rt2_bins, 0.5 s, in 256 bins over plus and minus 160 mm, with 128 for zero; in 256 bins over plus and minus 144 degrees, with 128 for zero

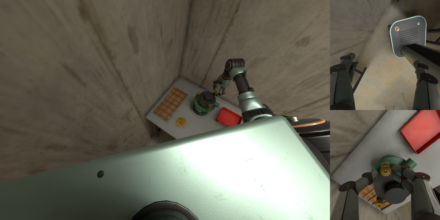R 486 -488 203, 0 0 -100, -100 -2 0, 32, tips 0 -25 145, 12 24 146, -12 24 146. L 70 274 54, 0 0 -100, -27 -96 0, 126, tips 0 75 146, 12 -74 147, -12 -74 147. Base. Camera 111 -16 867, 42 -10 -90, -23 -97 0

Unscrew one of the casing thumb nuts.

0 128 128 121 128 128 128 195 128 131 128 128 125 128 128 125 128 128 128 128 128 128 128 0 128 128 128 128 128 128 128 128 128 128 128 128
